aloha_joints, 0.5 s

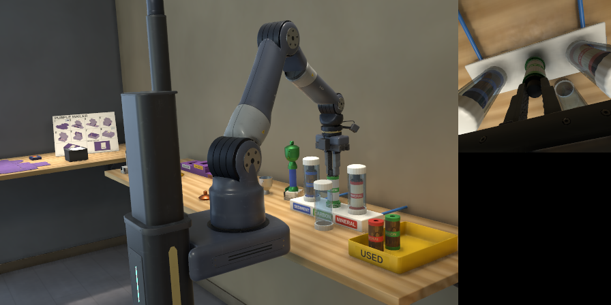R joints -16 39 82 0 58 15, 521 133 161, 1 1 -100, 2 -100 -1, 21. Torso joints 527. Base. Camera -588 -1045 503, 51 84 -16, 85 -52 -5
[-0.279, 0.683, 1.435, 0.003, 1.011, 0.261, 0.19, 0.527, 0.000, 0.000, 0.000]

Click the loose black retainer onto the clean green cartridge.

[-0.278, 0.680, 1.436, 0.005, 1.021, 0.259, 0.00, 0.526, 0.000, 0.000, 0.000]
